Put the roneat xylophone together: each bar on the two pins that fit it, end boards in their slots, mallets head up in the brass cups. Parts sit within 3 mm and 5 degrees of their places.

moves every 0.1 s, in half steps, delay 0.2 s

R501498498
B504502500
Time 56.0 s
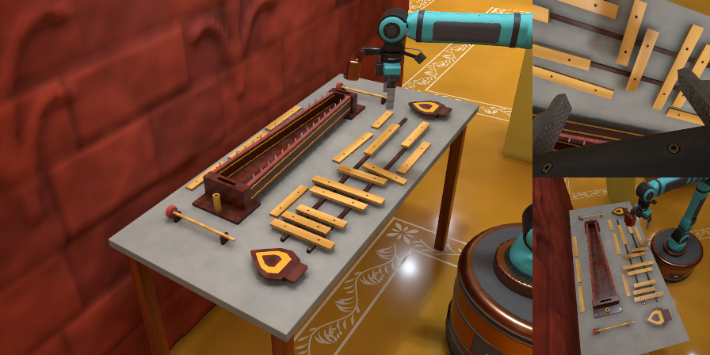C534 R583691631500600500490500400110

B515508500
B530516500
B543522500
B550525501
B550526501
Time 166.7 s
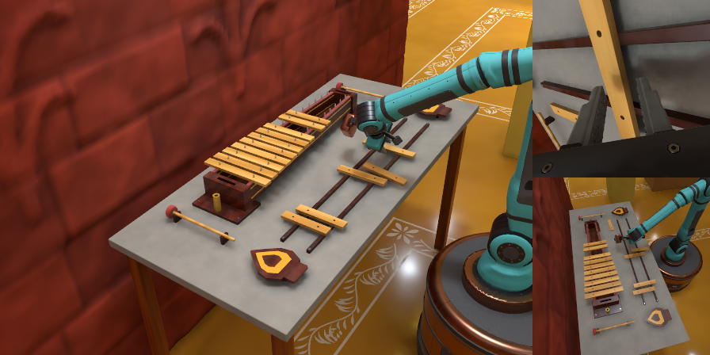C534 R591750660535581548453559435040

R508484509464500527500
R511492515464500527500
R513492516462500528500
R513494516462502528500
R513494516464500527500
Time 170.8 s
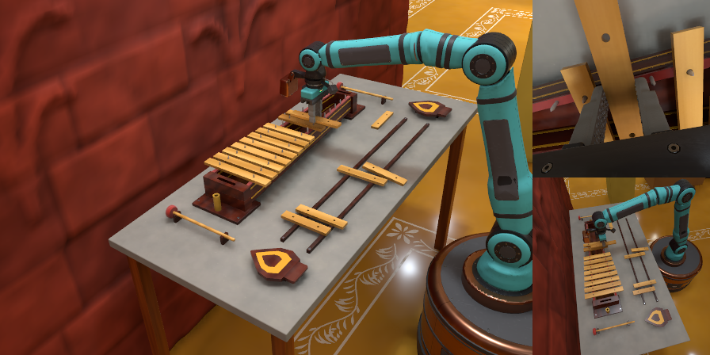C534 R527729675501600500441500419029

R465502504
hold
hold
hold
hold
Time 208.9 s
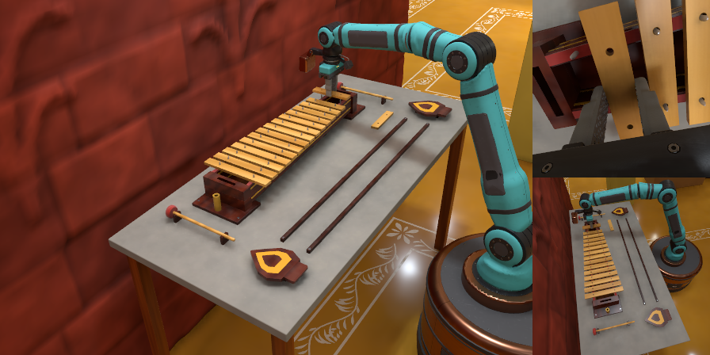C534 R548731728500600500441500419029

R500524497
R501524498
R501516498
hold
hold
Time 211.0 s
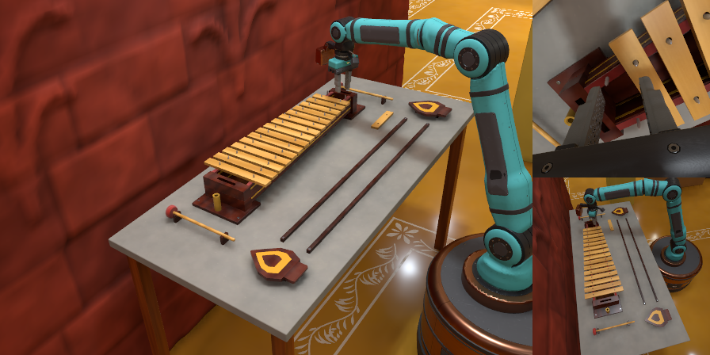C534 R560727727499600499416499446037

R556518493501548498500
R556520493501546498500
R556520493500546500500
R556520493500546500500
R556522493500548500500
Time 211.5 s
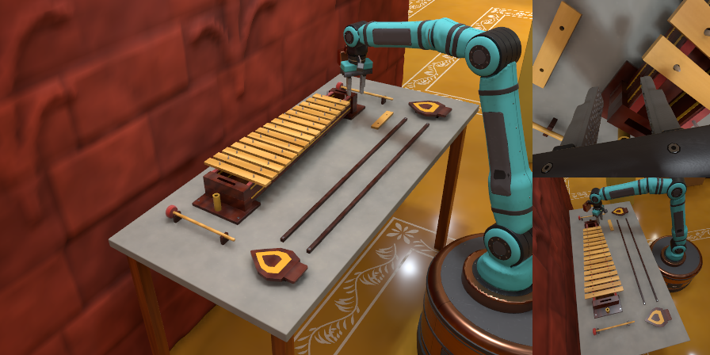C534 R572731726499600500402499480040

R556522493501548498500
R556522493501548498500
R555524494501546498500
R555528494498546499500
R555530492498546499500
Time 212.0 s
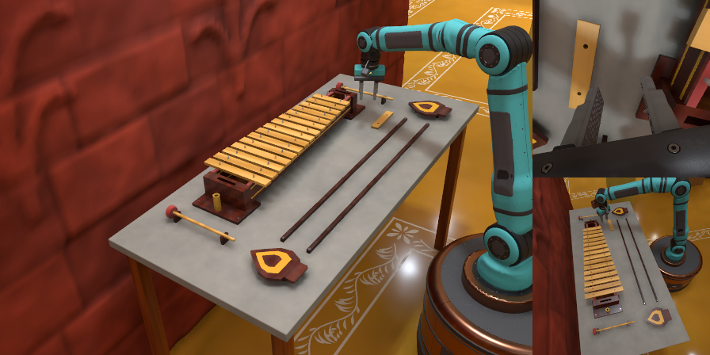C534 R585736725500600500401499516040

R556534493500546500500
R548542494500540500500
R538546496500532500500
R524534497501520498500
R511514496501508498500
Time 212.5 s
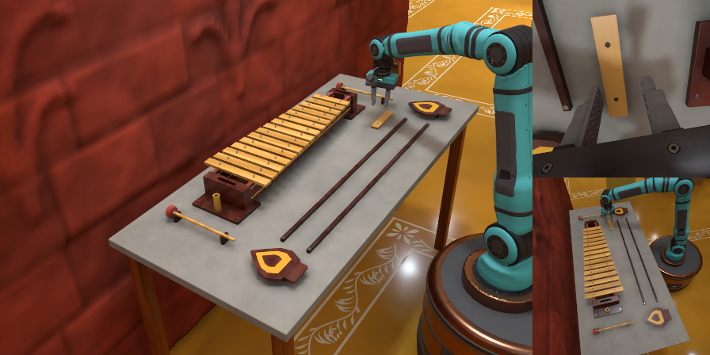C534 R596744724500600500413500549040

hold
hold
R501498498
R501502498
R500522497
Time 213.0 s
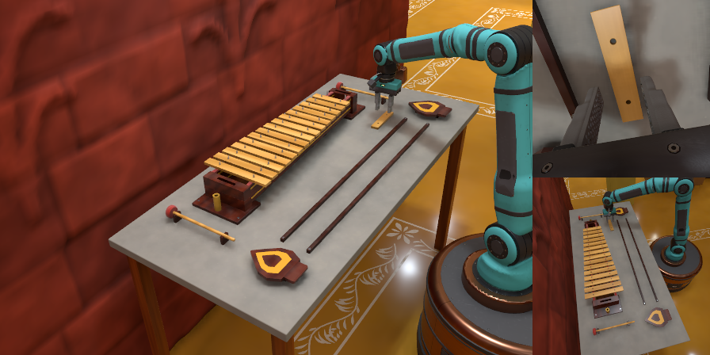C534 R599749723500600500417500556040

R500544497
R500556497
R500550497
R500530497
hold
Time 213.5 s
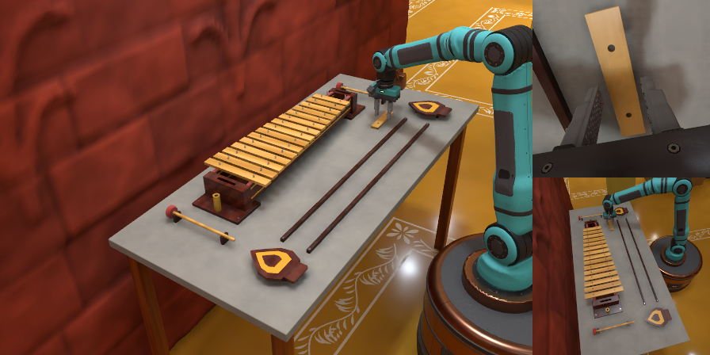C534 R599757723500600500417500556040

hold
hold
R501498498500500500460
hold
hold
hold
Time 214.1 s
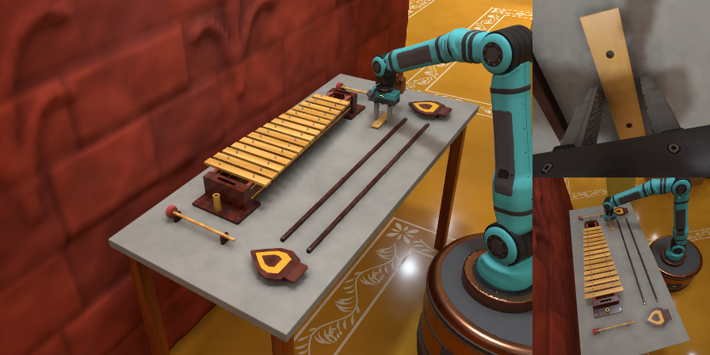C534 R599759723500600500417500556034

R501478498
R497446500500496500500
R489414504500486500500
R475398508500474500500
R462404510500462500500
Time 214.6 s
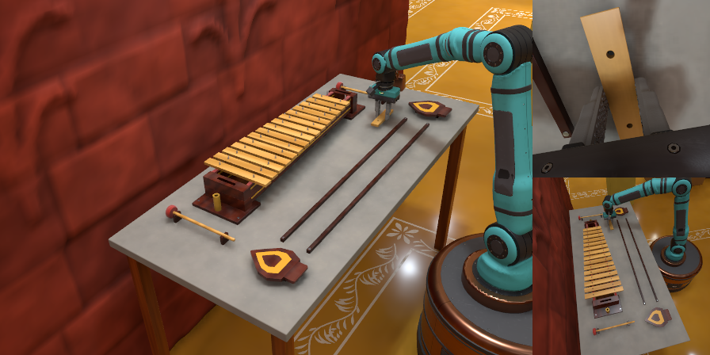C534 R598755723500600500417500555029

R456422512499456502500
R454440513499452502500
R456454512499452502500
R456462512502452501500
R456468512502454501500
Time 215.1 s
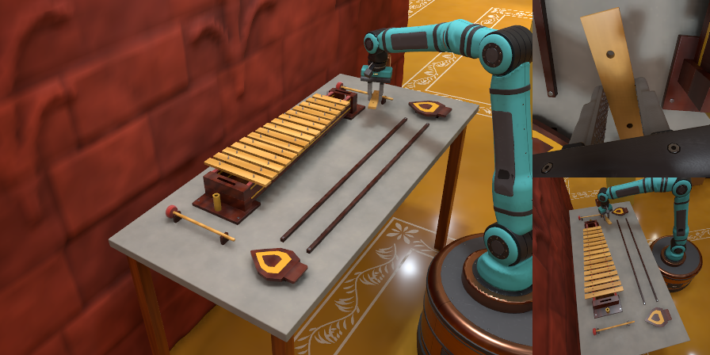C534 R590737726500600499404501528029

R454474513502454501500
R453476512500452500500
R453476512500452500500
R454476513500452500500
R454478513499454502500
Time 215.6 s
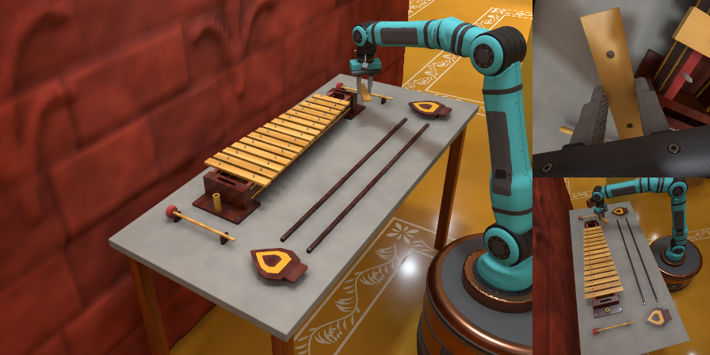C534 R579731729500600500400500491029

R454476513499454502500
R454478513500454500500
R454480513502452501500
R454482511502452501500
R454486511499452502500
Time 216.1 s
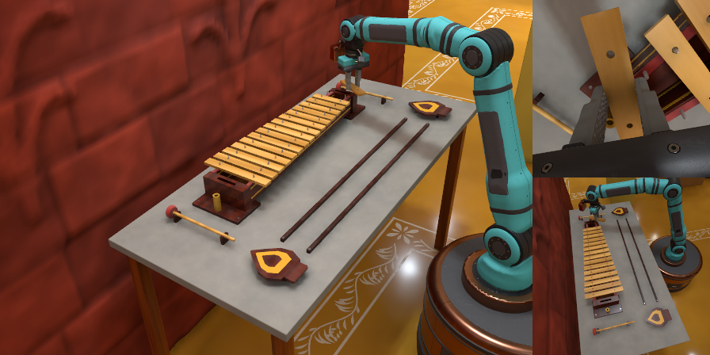C534 R568727732501600500410501456029

R454492511500454500500
R454500513500454500500
R461514511500458500500
R469530508500468500500
R480532504500480503500
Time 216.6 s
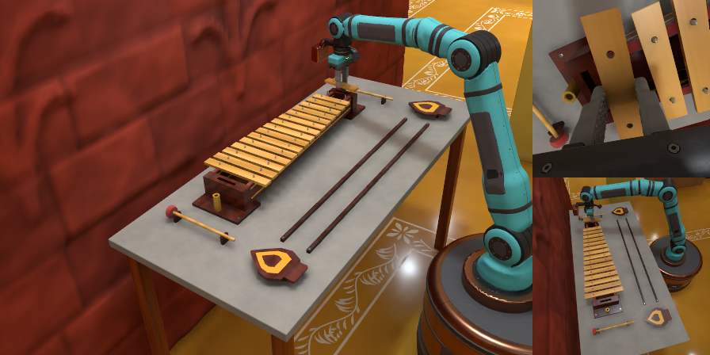C534 R558726735501600500432500427029

R492522501502490501500
R498504499
hold
hold
hold
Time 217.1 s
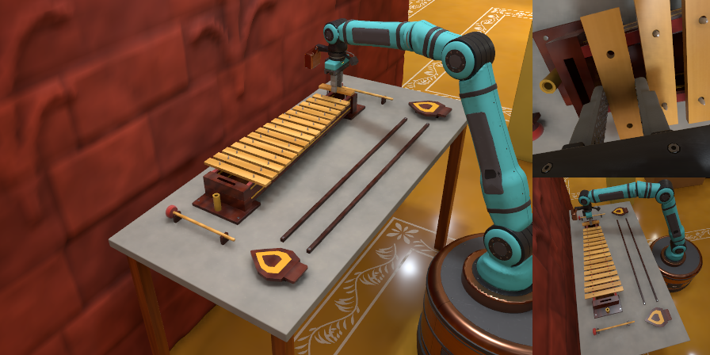C534 R554731736500600500442500419029

R501506498499500502500
R501514496
R501522496
R501524496
R501524498
R501522498
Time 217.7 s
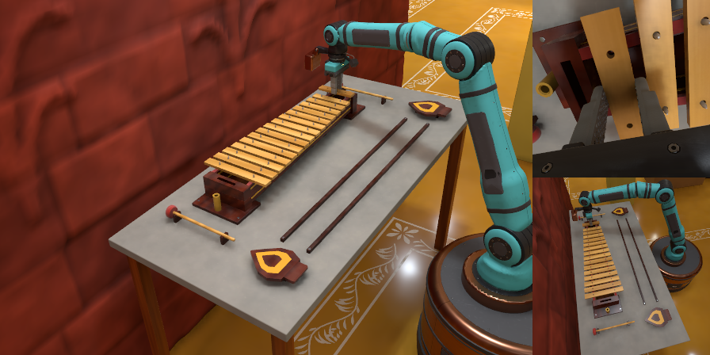C534 R554733736500600500441500419029

R501514498
hold
hold
R501500498500500500510
R503500500500500500505
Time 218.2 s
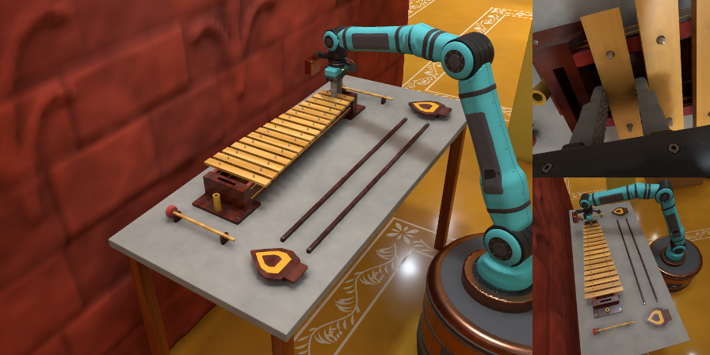C534 R554737736500600500441500419029

hold
hold
R503490497
R505466497
R514440496505500497500
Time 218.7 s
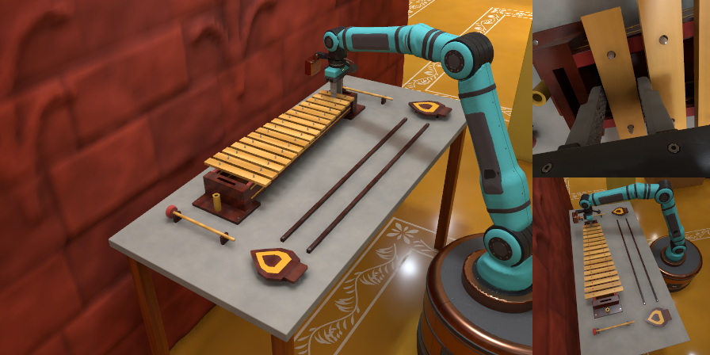C534 R554738736500600500441500419034

R535430493513500490500
R559440490524500484508
R579460488531500479500
R588478486535500475516
R591492486536500473500
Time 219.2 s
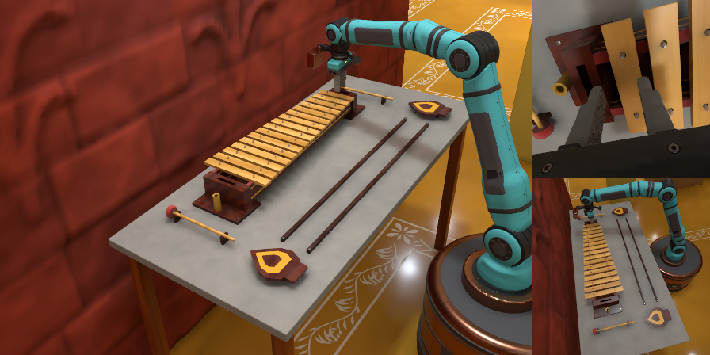C534 R559728736505600506442508419034

R592500485538500472525
R594506486536500473500
R592508485538500472523
R592512485536500473500
R591514483538500472500
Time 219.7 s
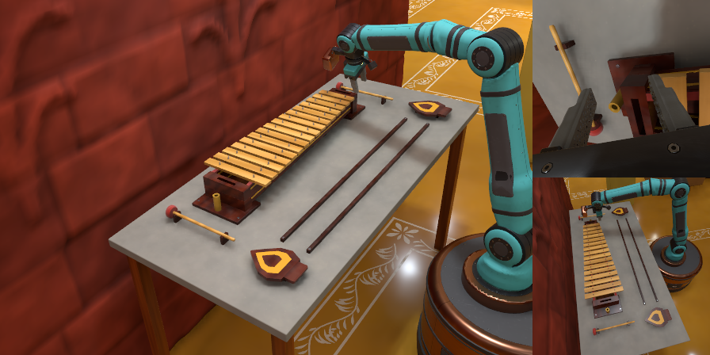C534 R579726733523592532446540426059

R592514485536500473500
R592514485538500472500
R591514483538500472500
R592514482538500472500
R591516480536500473500
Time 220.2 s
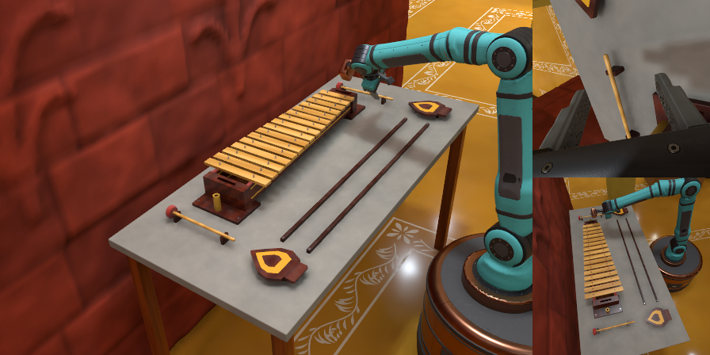C534 R599730730540573555457568441067

R591518480536500473500
R589524482536500473500
R588528481538500472500
R589538479536500473500
R584548480535500475500
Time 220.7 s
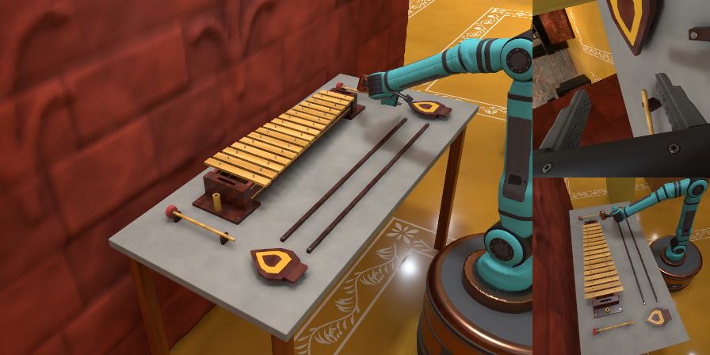C534 R618734727552546572473589463067

R567558484528500479500
R546560489520500486500
R525544492
hold
R504502495501502498500
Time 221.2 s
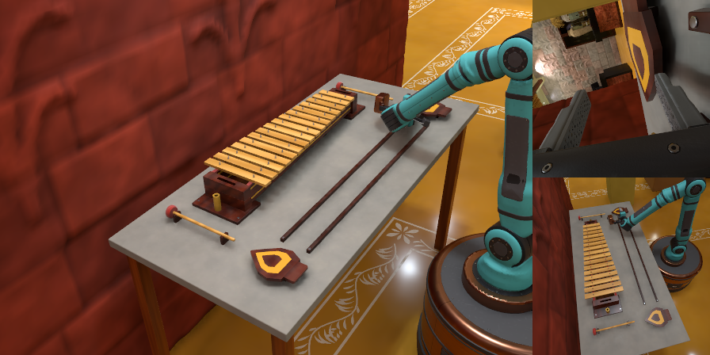C534 R634745723557518580489598485067

hold
hold
R508500509
R516504522
R524504531
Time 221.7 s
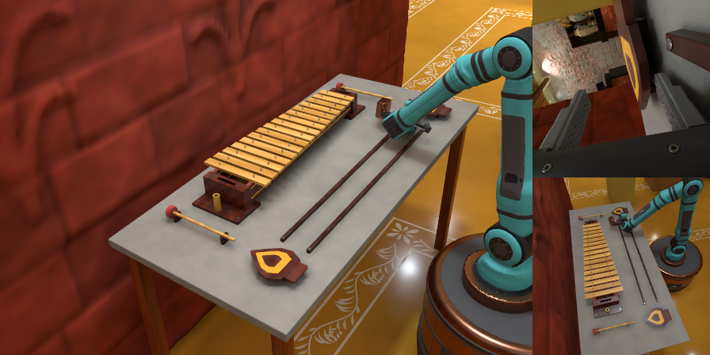C534 R636748723558516580491599487067

R525502532
R525498529
R520498525499500502500
R515500516491500508500
R508500507480500514460
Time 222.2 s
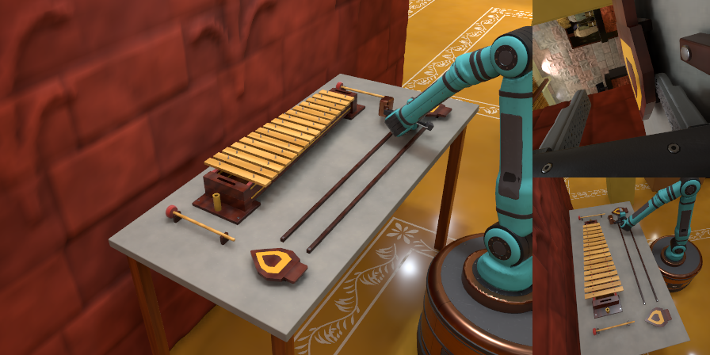C534 R640749729558516580491599487067

R503498500473500519460
R501498498472500521463
R501498498481498516500
hold
hold
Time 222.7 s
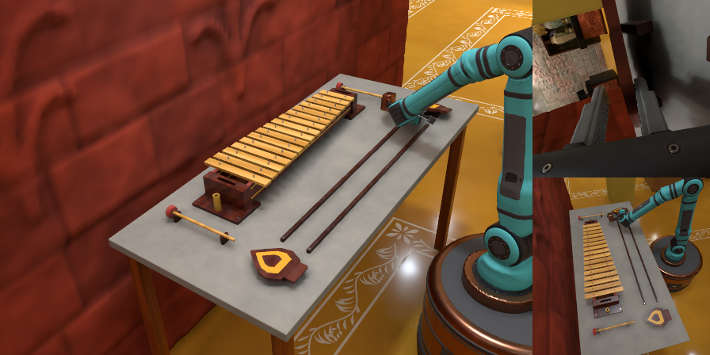C534 R642749731556532576482595474027

R501498498499500502480
hold
hold
hold
R500492497
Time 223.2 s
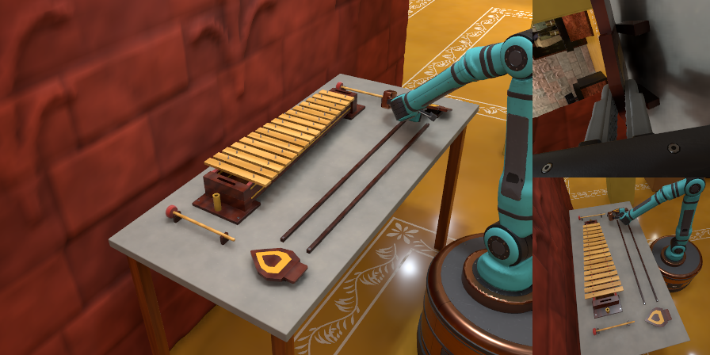C534 R642749731554538575478593469010

R497466497497500503500
R493434499496496507500
R482418500490492518500
R469420502484486528500
R459432504478484534500
R456440505477482536500
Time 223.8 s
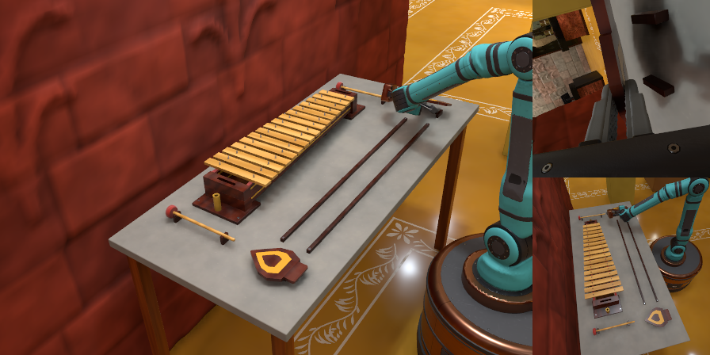C534 R640741731551542575475591466010

R456448505477482539500
R455450503477482539500
R454452505477482539500
R452452504479482537500
R449454504480480538500
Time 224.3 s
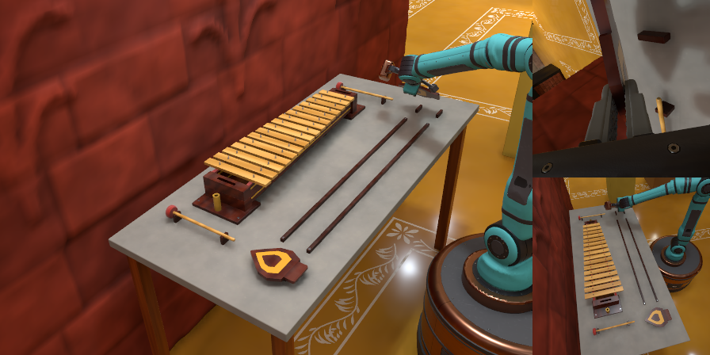C534 R630729732527566570457573447010

R449454504482480540500
R448454503483480541500
R448454503483480541500
R445454503483478541500
R442456506486476541500
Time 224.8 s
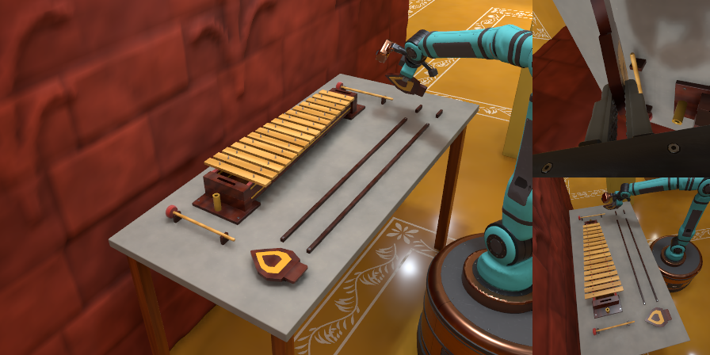C534 R619719734496580560448550430010

R439460506490476542500
R439462506493476542500
R437468506498478543500
R434472506500480543500
R433480508505484546500
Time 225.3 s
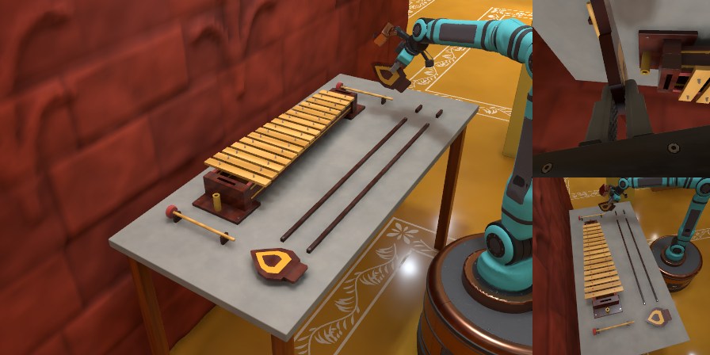C534 R606710735461578549450526418010

R434484509508486546500
R436490511512490547500
R437494512513496546500
R438502510513500546500
R441506510515504547500
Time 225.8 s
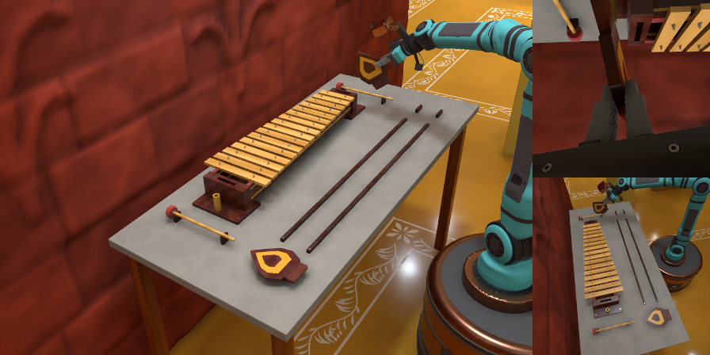C534 R591706737432558545454513412010

R444510510515506547500
R447512510516508546500
R448516511517510544500
R451522511516510543500
R462528510514510536500
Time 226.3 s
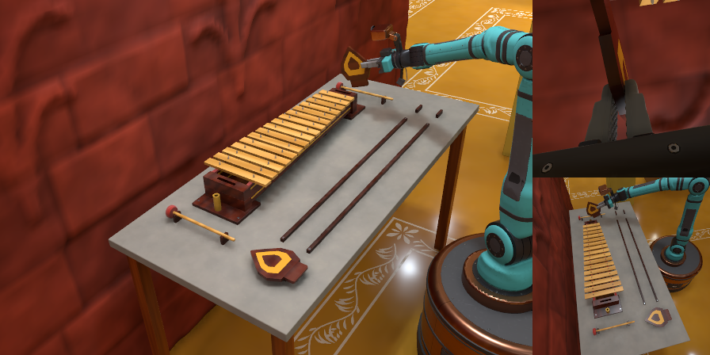C534 R578707740418526551448506415010

R472532508511508528500
R486524504507506516500
hold
R500500497
R501496496502500501500
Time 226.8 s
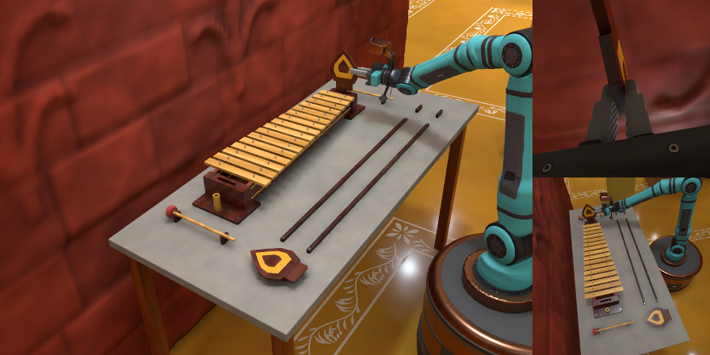C534 R569713742419501558442500419010

hold
R501496498
hold
hold
hold
R503494497
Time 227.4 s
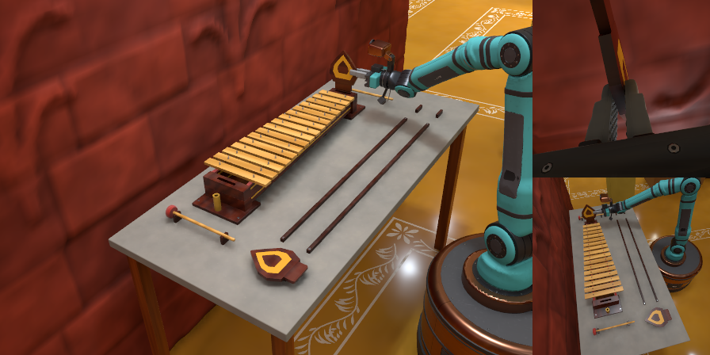C534 R569714742419500559441500419010

hold
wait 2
R500506497500500503500
R500516497502500504500
R500528497
R501534498
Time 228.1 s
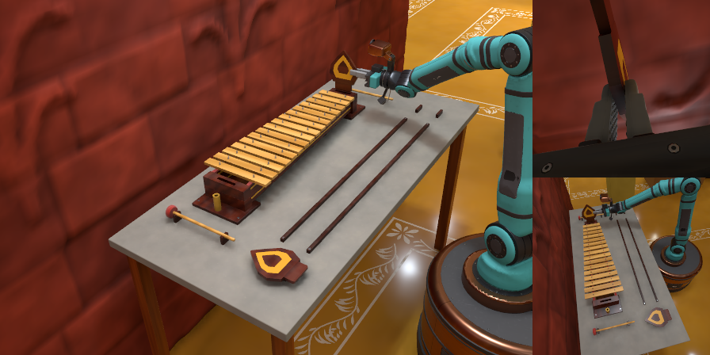C534 R569714742419499558442500419010

R501540498
R501540498
R503526497
R501510496
hold
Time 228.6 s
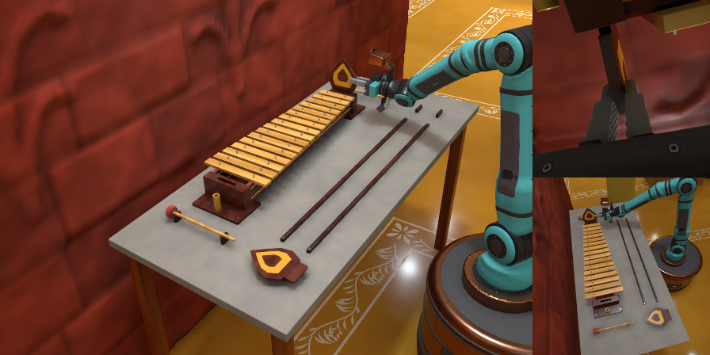C534 R569723742419498559441500419010

R501496498
hold
R501498498500500500516
R501498498
hold
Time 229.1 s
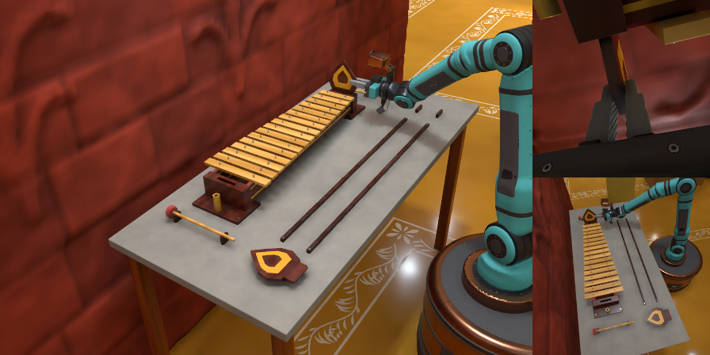C534 R569724742419498558442500419010

hold
R507496495
R528496479
R551496459
R561498429496496499500
R555496405490492499511
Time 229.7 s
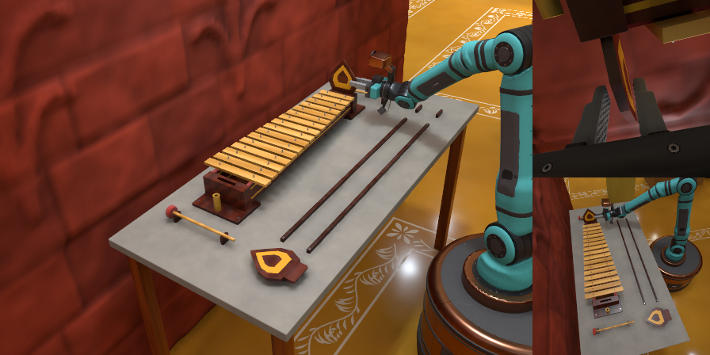C534 R571724740419498559441500419026

R534496381483488496500
R511496370477486493517
R492496362472482492500
R482496361471480494511
R477494361471480494500
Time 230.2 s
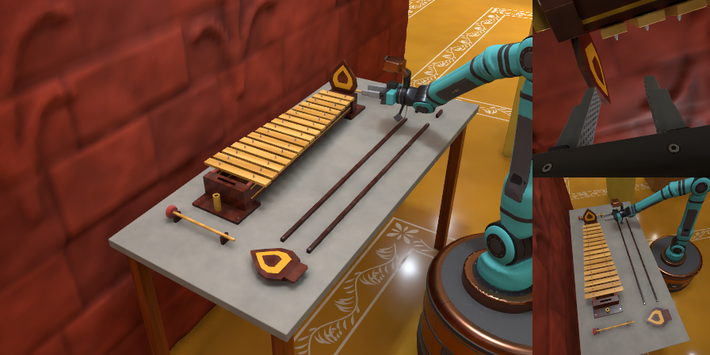C534 R579724717415506553447492416046

R474492362470480492510
R474492362471478491500
R474492362471478491500
R472494360470478492500
R468496359470478492500
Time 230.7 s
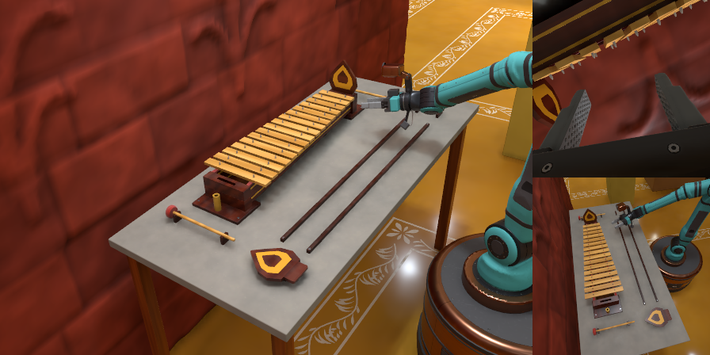C534 R574723687409521536459476412067

R467496361470478492500
R463498362470478492500
R461500364470478492500
R459500364468478494500
R456502364467476493500
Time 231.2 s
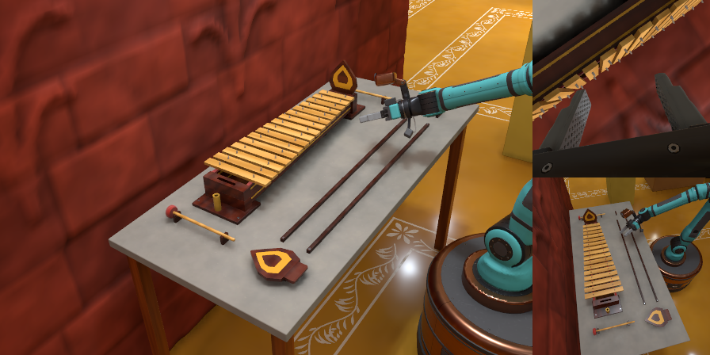C534 R567723657407532516470458414067

R453502365467476493500
R450504365468476491500
R448506368470476492500
R445506368467476493500
R442508371467476493500
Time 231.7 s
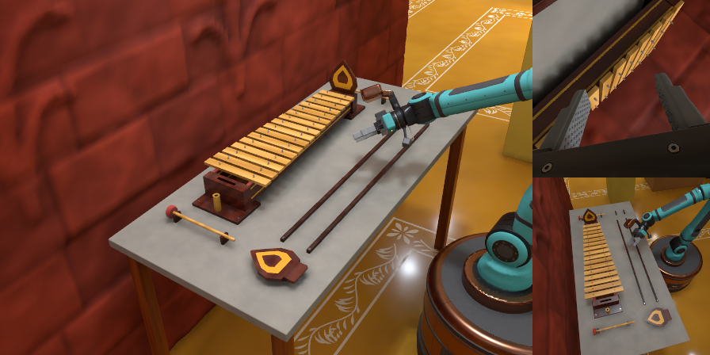C534 R557724628408539492481440423067

R439508371467478493500
R437510374467478493500
R435510376467476493500
R433514379466476494500
R429514381466476494500
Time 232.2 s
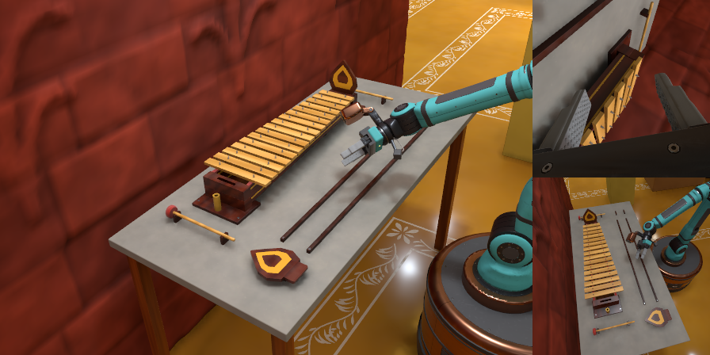C534 R544727600414540468488423437067

R427516382466478494500
R423516384467476493500
R423516387468476494500
R422518388467476493500
R421518390467478493500
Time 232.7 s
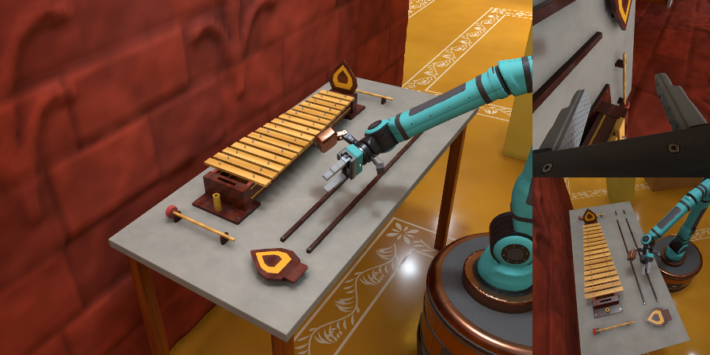C534 R528731574424534445492411456067

R422522391467478493500
R421528392468480494500
R426540396471480496500
R430550403474484496500
R443558422481488497500
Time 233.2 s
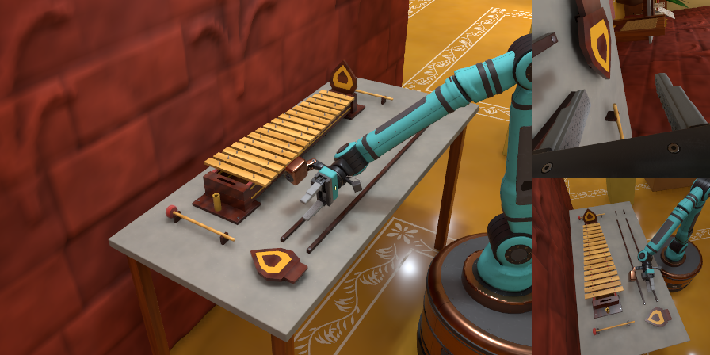C534 R511736550436523427491403477067

R457558442487492497500
R475540468
hold
R500500497499500502500
hold
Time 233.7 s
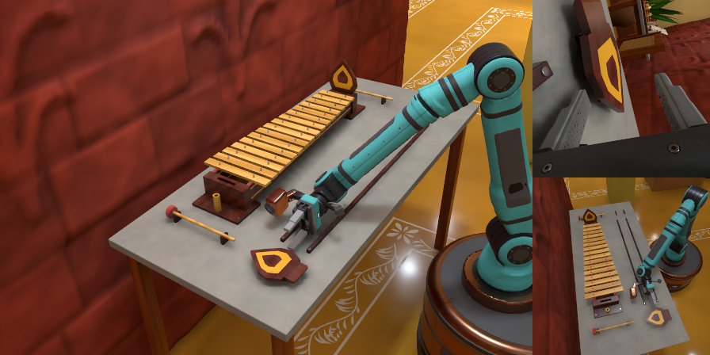C534 R501748536442516420490401487067

hold
hold
R500498500
R499500502
hold
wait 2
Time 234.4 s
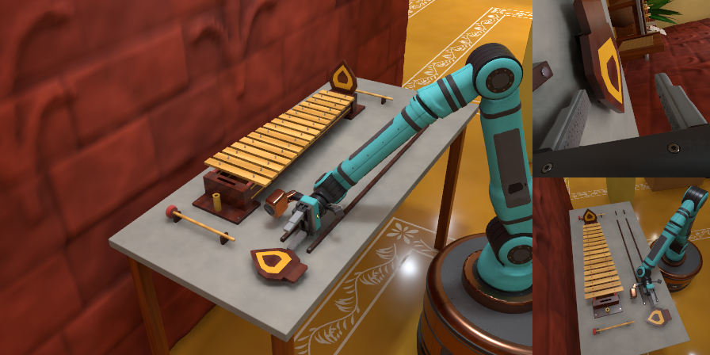C534 R500748535442516420491401487067

R494502489
R487506478
R481506467
R479502466
R481498470
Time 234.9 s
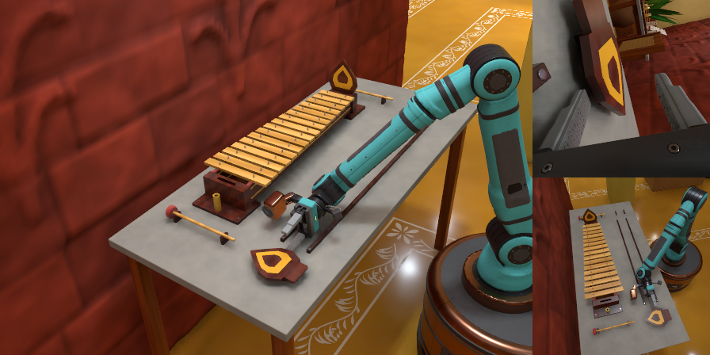C534 R499749533442516420491401487067

R482496474
R489498482511500494500
R495500490520500486460
R501500498528500479460
R502498501528500479460
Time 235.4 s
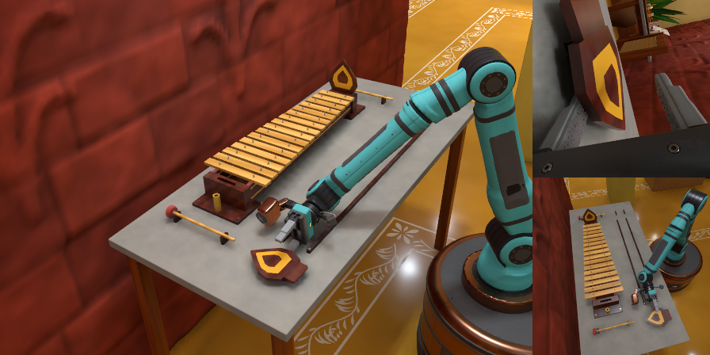C534 R495749527443519420489402484067

R502498501520500486480
hold
R502498501
R502496501502500501480
hold
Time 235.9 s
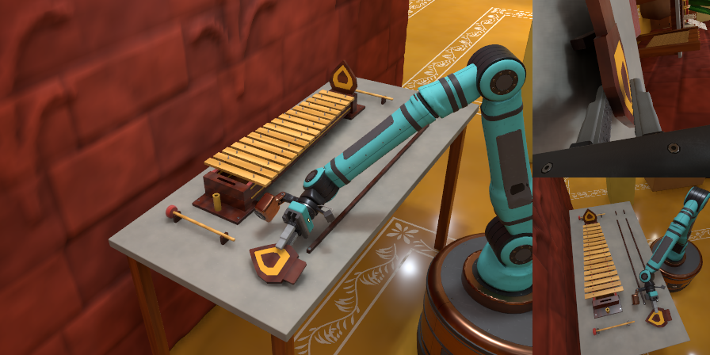C534 R495750527446537425478407470020

hold
hold
R502492501
R499466504503502500500
R497434510508504499500
R492410522520508499500
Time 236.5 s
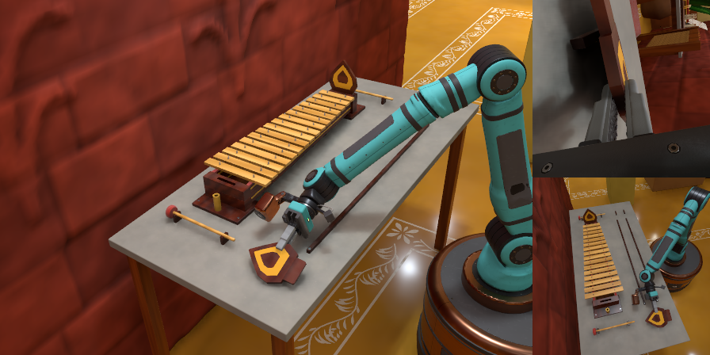C534 R495749527446538425478407469010

R486408535531512498500
R478418547539516497500
R474428552542518497500
R473436553542518497500
R476440553544518498500
